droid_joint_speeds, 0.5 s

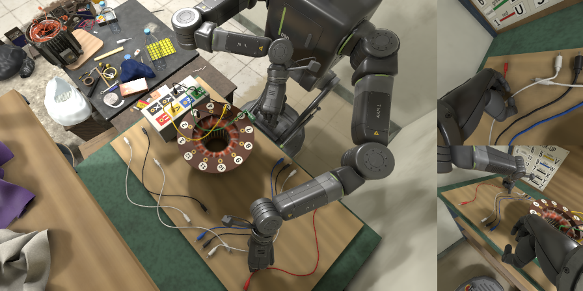R joints 92 5 -86 124 50 -83 107, 303 154 153, -11 32 -94, 94 34 0, 14, tips 17 26 106, 17 67 108, 6 43 74, -10 40 66, -22 39 59. L joints 80 40 -83 60 46 -69 74, 661 400 20, 0 0 -100, -71 -71 0, 7, tips 17 -31 106, 18 -62 107, 7 -44 74, -10 -41 65, -22 -39 59. Torso joints 263. Base. Camera 687 294 832, -23 -29 -93, -74 67 -2

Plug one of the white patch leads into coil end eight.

[0.00, 0.00, 0.00, 0.00, 0.00, 0.00, 0.00, 0.85, 0.000, 0.000, 0.000, 0.000, 0.000, 0.000, 0.000, 0.000, 0.000, 0.000, 0.000, 0.000, 0.000, 0.000, 0.000, -0.03, -0.01, 0.00, -0.02, -0.01, 0.03, 0.01, 0.99, 0.001, -0.010, 0.000, 0.002, 0.012, 0.000, -0.001, 0.000, 0.003, 0.000, 0.002, 0.000, 0.000, 0.000, 0.000, 0.000, 0.000, 0.000, 0.000]
